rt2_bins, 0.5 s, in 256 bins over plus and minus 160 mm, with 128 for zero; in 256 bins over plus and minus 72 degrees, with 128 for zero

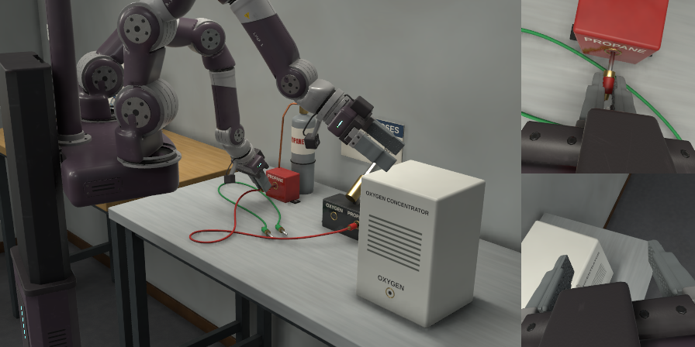R 424 -512 368, 58 -58 -57, -71 -70 -1, 94. L 522 211 59, 55 18 -82, 29 -96 -1, 14. Base. Camera -328 -1491 742, 42 85 -32, 90 -44 0

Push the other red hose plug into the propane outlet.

0 128 128 128 128 128 128 0 134 130 128 128 128 128 255 128 128 128
